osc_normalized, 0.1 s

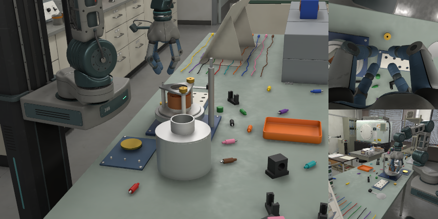R 314 140 145, 0 0 -100, 47 88 0, 35, tips 0 -27 157, 27 0 157, 0 27 157, -27 0 157. Base. Camera 904 -1099 567, -40 83 -39, 91 42 -4

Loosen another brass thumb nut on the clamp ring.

[0.044, -0.030, 0.034, 0.003, -0.002, -0.288, 0.57, 0.000, 0.000, 0.000, 0.000, 0.000, 0.000, 0.000, 0.000, 0.000, 0.000, 0.000, 0.000, 0.000, 0.000, 0.000]
